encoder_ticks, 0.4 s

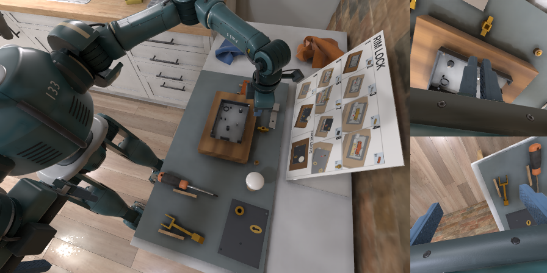R joints 109 41 -69 116 -61 111 -97, 329 -145 296, 0 1 -100, 0 100 1, 110. L joints 104 51 -104 80 -82 89 50, 528 341 131, 0 2 -100, 38 -92 -2, 7. Torso joints 380. Base. Camera 577 -42 656, -27 39 -88, 89 44 -7
3291,2514,1258,3367,1359,3314,949,110,3234,2631,864,2958,1120,3065,2617,7,380,0,0,2048

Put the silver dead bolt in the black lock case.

3291,2514,1258,3367,1359,3314,949,110,3201,2632,877,2892,1105,3056,2264,39,380,0,0,2048
